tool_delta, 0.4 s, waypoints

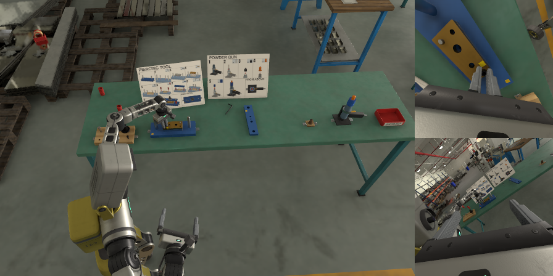R -105 1018 435, 4 20 98, 92 36 -11, 110. L -279 1446 1226, 2 100 0, -71 2 -70, 11. Base. Camera 1518, -1 79 61, 100 1 0

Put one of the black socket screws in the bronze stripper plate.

R500500500 L499499501501501602489 B500500500
